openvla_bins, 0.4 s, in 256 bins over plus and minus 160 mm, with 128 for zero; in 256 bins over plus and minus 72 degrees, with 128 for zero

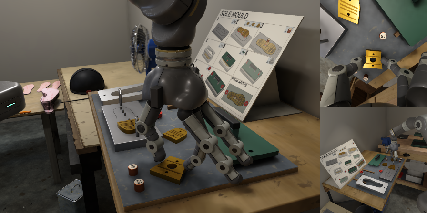R 27 93 556, 2 93 36, 86 17 -48, 40, tips 0 -33 176, 30 125 157, 0 31 178, -30 124 157. Base. Camera 332, -3 -93 -36

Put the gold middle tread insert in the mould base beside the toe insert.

128 128 128 128 128 128 47 128 134 128 128 128 128 128 122 128 128 128 128 128 128 128
